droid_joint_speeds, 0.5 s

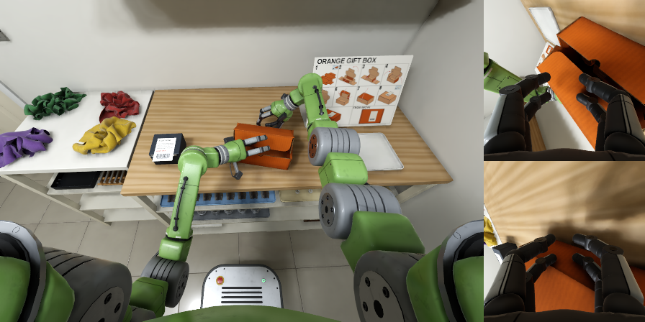R joints 4 57 13 19 68 -104 125, 715 -99 943, 8 57 -82, -11 -81 -58, 26, tips 19 -21 147, 18 21 146, -18 21 147, -18 -21 147. L joints -11 -18 37 97 72 -76 -61, 531 -65 1028, 50 -80 -33, 36 53 -77, 43, tips 18 30 147, 18 -29 147, -18 -30 147, -18 29 146. Torso joints 727. Base. Head 0 56. Camera 105 -1 1562, 56 0 -83, 0 -100 0

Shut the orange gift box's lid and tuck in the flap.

[0.00, -0.01, 0.01, 0.00, 0.00, 0.00, 0.00, 0.79, 0.000, 0.000, 0.000, 0.000, 0.000, 0.000, 0.000, 0.002, 0.000, 0.000, 0.000, 0.000, -0.02, 0.12, 0.35, -0.30, -0.03, -0.49, 1.32, 0.66, 0.000, 0.000, 0.000, 0.000, 0.000, 0.000, 0.000, 0.000, 0.000, 0.000, 0.000, 0.000, 0.000, 0.000, 0.000, 0.000, 0.00, 0.00]
